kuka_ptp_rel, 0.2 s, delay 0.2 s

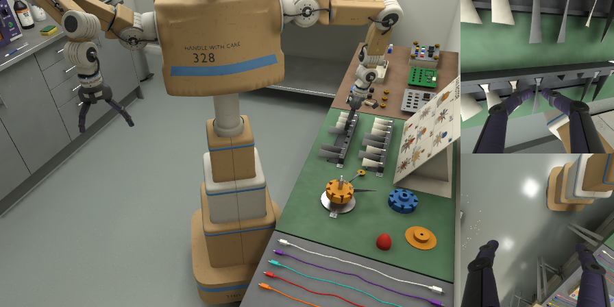R joints -16 131 20 132 -61 28 63, 272 -384 1167, 0 0 -100, 0 100 0, 126, tips 0 -74 146, 0 74 147. L joints 18 88 -126 95 24 9 -121, -11 505 831, 11 -26 -96, 86 -46 23, 13, tips 0 15 146, 0 -15 146. Torso joints 640. Base. Camera 1265 -62 1809, -77 4 -63, 11 99 -8

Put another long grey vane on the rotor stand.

L: PTP_REL {A1 -0.35, A2 -1.20, A3 0.02, A4 -0.91, A5 0.44, A6 -0.35, A7 0.57}
L: GRIP(12.8)
